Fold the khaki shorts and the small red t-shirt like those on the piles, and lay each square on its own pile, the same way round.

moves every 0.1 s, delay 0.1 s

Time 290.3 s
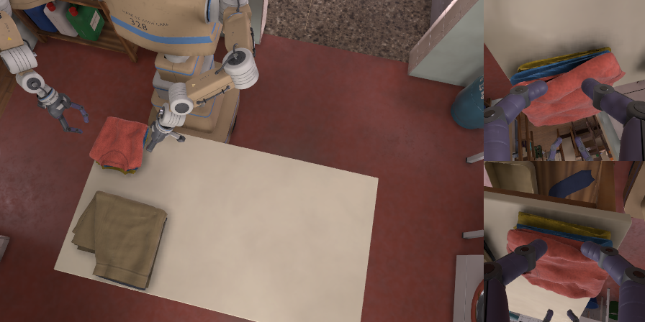C575 R350793362535590474524518595033t500474646i500525647e312716433 L417793345451587496475482405034t500525646i500475646e496719379

R491513477507500493500 L498514476508499498500
R494511482505501495500 L498513481506500499500
R497508487503500496500 L498510486504500499500
R499504494502500498500 L499504493
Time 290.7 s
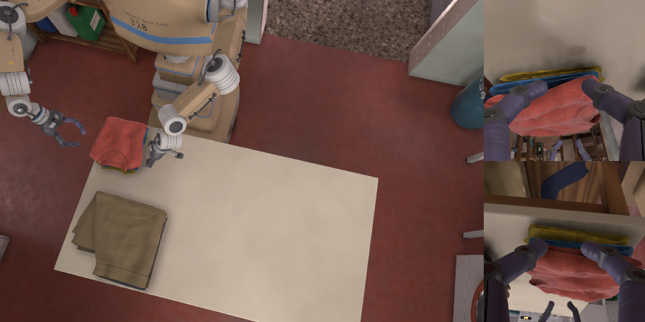C575 R346799353544588483524506597033t500474646i500525647e323724423 L416799336453588506475493403034t500526646i500475646e481725379

L500500499
hold
hold
hold
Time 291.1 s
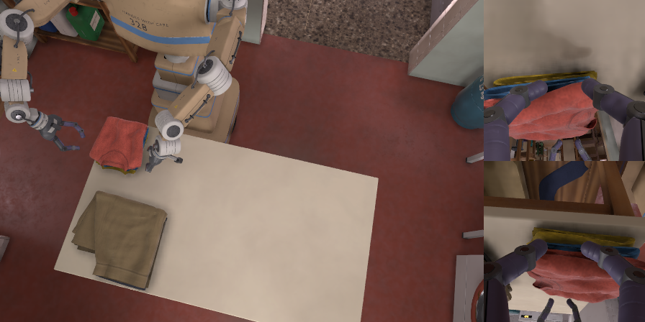C575 R346800352545588485524505597033t500474646i500525647e324724422 L416800334454588507475494403034t500526646i500475646e480726379

hold
hold
L502499503
hold
hold
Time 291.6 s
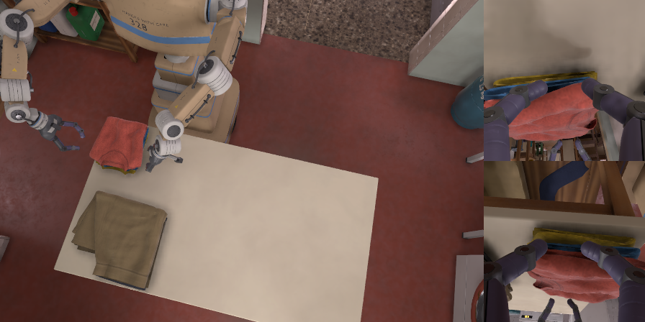C575 R346800352545588485524505597033t500474646i500525647e324724422 L416800334454588507475494403034t500526646i500475646e481726379

hold
R503499502 L500500502
R505500501 L498502503
R506500501 L497503503
R507500501 L496504503501500500500
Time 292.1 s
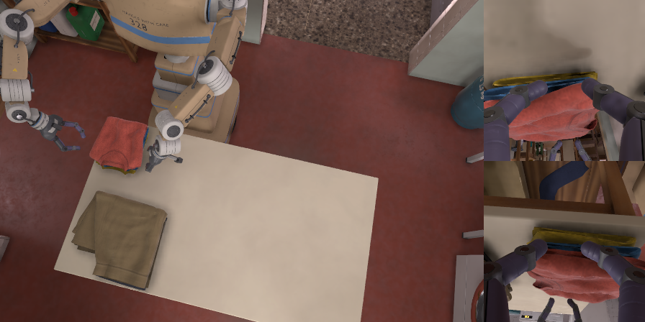C575 R347800352544588485524505597033t500474646i500525647e325725421 L415801335454588507475494403034t500526646i500475646e479727379

R508500501 L496504504
R509500501 L495503504
R509500501499500500500 L495502504
R508501501 L495502504
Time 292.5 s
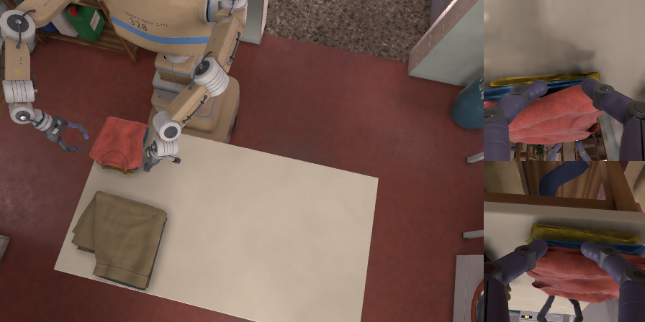C575 R350801351545588484524505597033t500474646i500525647e325725421 L413803335454588508475495403034t500526646i500475646e477728379

R508500501 L495501504
R508500500 L494500504
R508500500 L494499503500500501500
R508500500 L495499504
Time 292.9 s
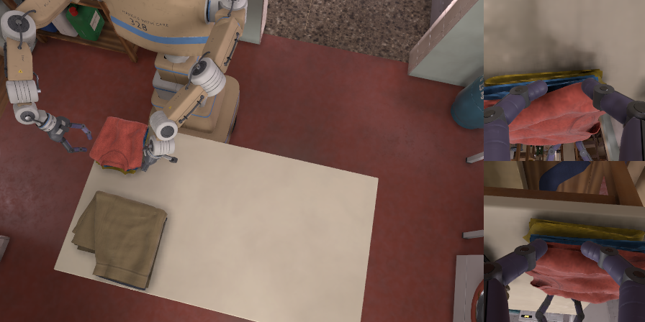C575 R353801350545588484524505597033t500474646i500525647e326726420 L409804336454588508475495403034t500526646i500475646e474730380

R508499501 L495499504
R508499501 L494498504
R508499500 L494498504
R508499500 L494499504
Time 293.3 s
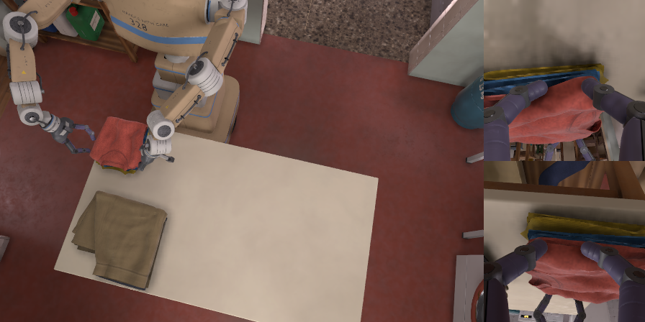C575 R356802350545588484524505597033t500474646i500525647e328726419 L406804337453588508475495403034t500526646i500475646e472730381

R508499500 L494498504
R508499501 L494497504
R507499501 L494497504
R507499501 L494497504
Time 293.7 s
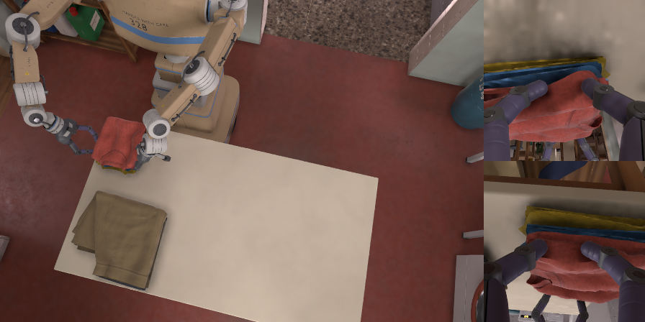C575 R359802349545588484524505597033t500474646i500525647e329726419 L404804337453588508475495403034t500526646i500475646e469730382

R506499500 L496497504
R505499501 L498497504
L499498503
R502498502
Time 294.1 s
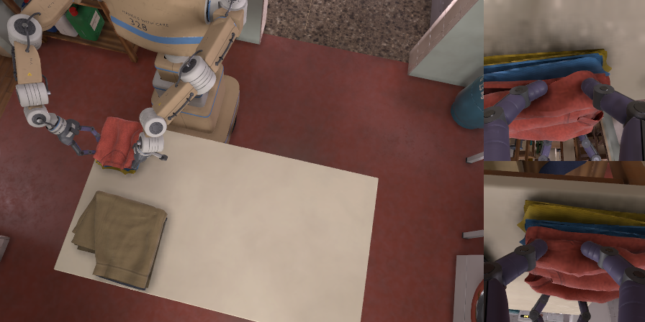C575 R361802348545588484524505597033t500474646i500525647e330726418 L401803338453588508475495403034t500526646i500475646e467731383

hold
hold
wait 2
L502498503
L503498503
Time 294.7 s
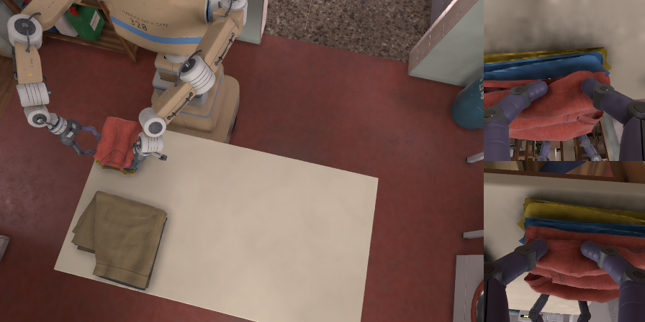C575 R361802348545588484524505597033t500474646i500525647e331726418 L401803338453588508475495403034t500525646i500475646e467731382

hold
hold
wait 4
R500499503 L503499503
R498499504 L505499502
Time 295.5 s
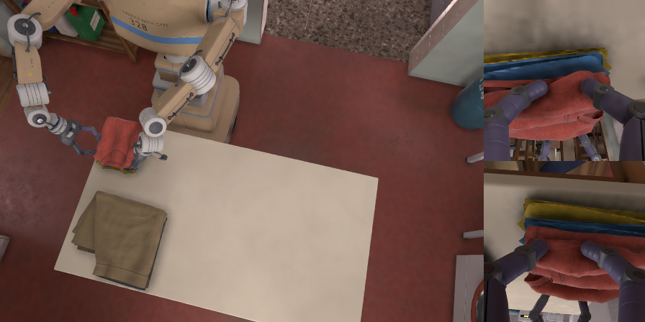C575 R361802348545588484524505597033t500474646i500525647e330726418 L401803338453588508475495403034t500526646i500475646e468730382

R495499504 L508499501
R493499504 L509499501
R493500504 L510499501
R493499504 L509499501
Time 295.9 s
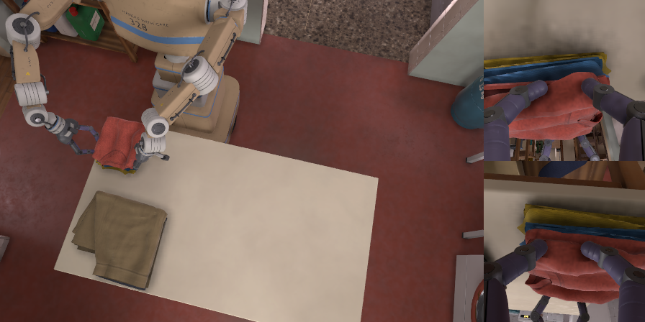C575 R359802349545588484525505597033t500474646i500525647e328726419 L404803338453588508475495403034t500526646i500475646e471730381

R493499504 L510498500
R493499504 L509498501499500499500
R493499504 L509499501
R493498504500501501500 L510499500
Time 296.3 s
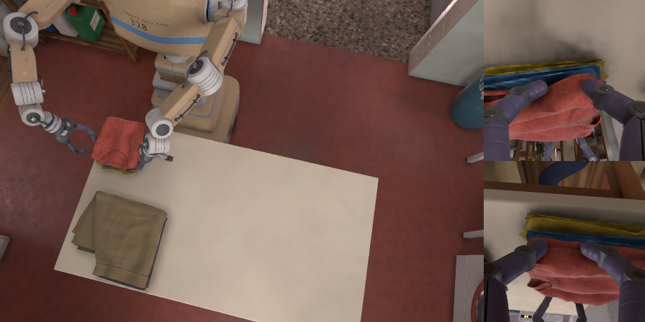C575 R355803350545588484524505597033t500474646i500525647e326726420 L407803337454588507475494403034t500526646i500475646e474729380

R493498504 L510499501
R493498504500500500500 L510498500
R493498504 L509498500
R493498504 L508498501
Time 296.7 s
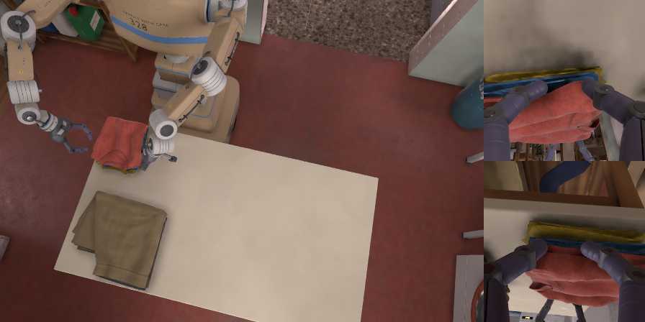C575 R352802351544588484525505597033t500474646i500525647e325726421 L411803336454588507475494403034t500526646i500475646e477728380

R494498504 L508498501
R496498503 L507498501
hold
R501498502 L502498502
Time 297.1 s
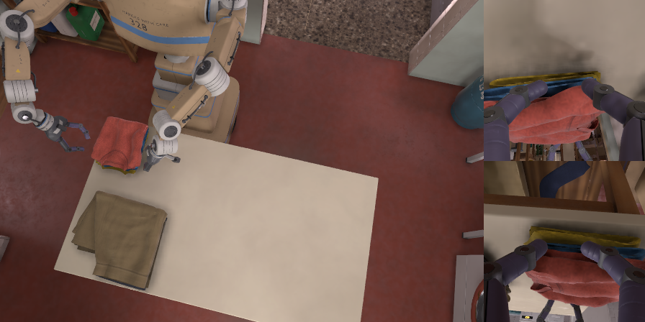C575 R349802351544588484525505597033t500474646i500525647e324726421 L413803335454588507475495403034t500526646i500475646e478728379

hold
hold
R502499502 L500501501t500495500i500504500
R503499501 L499503501
R505499500 L498505501t500495500i500504500
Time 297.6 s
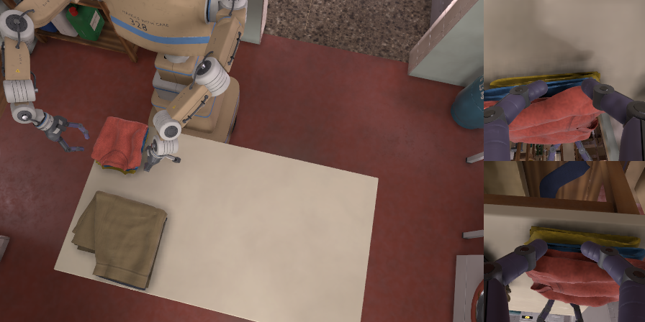C575 R349802351544588484525505597033t500474646i500525647e324726421 L413803335454588507475495403030t500523646i500477646e477728379

R506498500 L498506500500500501500t500497500i500504500
R507498500 L498506500t500496499i500505499
R507499500 L497505501t500488496i500517494
R506499501 L496503502500499500500t500496499i500505499
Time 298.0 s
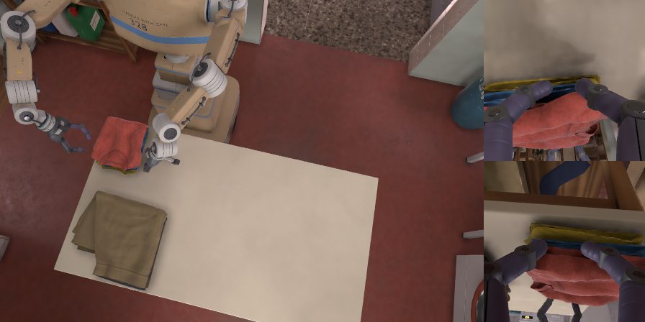C575 R352802350544588484525505597033t500474646i500525647e326726420 L411806334453588507475495403019t500518645i500482646e475731380

R506498501 L496501502t500492497i500512496
R506498501 L496500503t500507502i500492503
R506499501 L495499504
R506499501 L495498504
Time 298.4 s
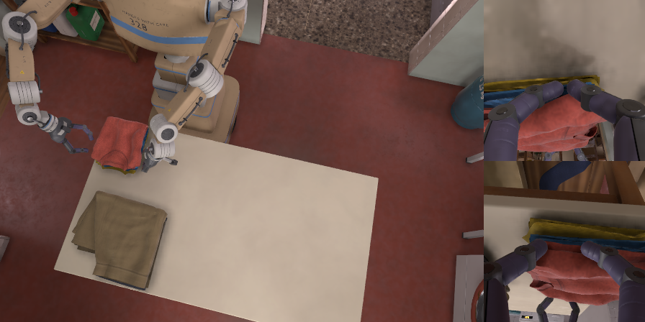C575 R354802350544588484525505597033t500474646i500525647e327726420 L409807334453588507476495403009t500514644i500488644e472732380

R506499501 L495498504
R506498500 L494498504
R506498501 L494498504
R506498501 L494497504
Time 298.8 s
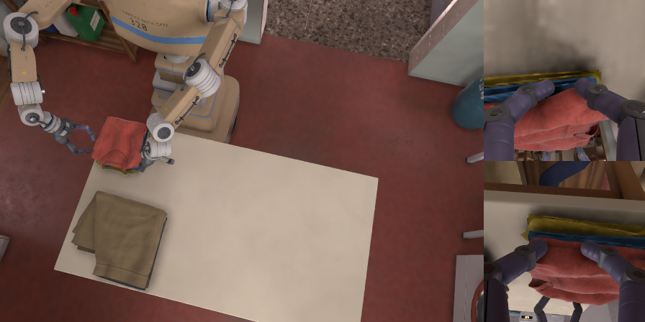C575 R356802349544588484525505597033t500474646i500525647e328726419 L406807335453588507476495403020t500519646i500482646e469733381

R506499501 L495496504
R506499501 L495495504t500498499i500504499
R505499501 L495495504t500494498i500509497
R505498501 L495495504t500490497i500515495
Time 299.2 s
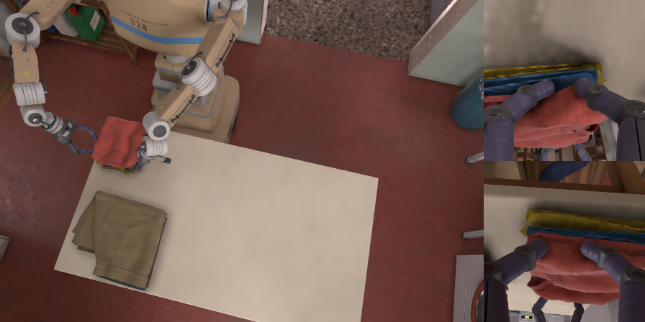C575 R358802349544588484525505597033t500474646i500525647e329726419 L403806336453588507476495403018t500518645i500484646e466733382

R504498501 L496495504i500511496
R503498501 L496495505t500497500i500504499
R503499502 L495495505i500499501
R503499502 L495496504t500501501i500498502
